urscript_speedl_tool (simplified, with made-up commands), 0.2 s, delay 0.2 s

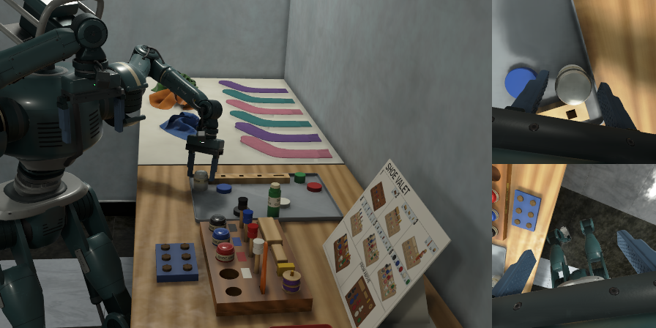R -293 461 1233, 0 100 0, -75 0 -66, 110. L -99 808 1817, -9 97 -24, -93 0 37, 66. Base. Camera 859, 2 39 92, 100 -5 0

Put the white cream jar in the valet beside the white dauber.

right: speedl(in_tool([0.000, 0.000, 0.000, 0.00, 0.00, 0.00]), a=5)
right: rq_move(0)
left: speedl(in_tool([0.000, 0.000, 0.000, 0.00, 0.00, 0.00]), a=5)
left: rq_move(103)
set_base([0.000, 0.000, 0.00])
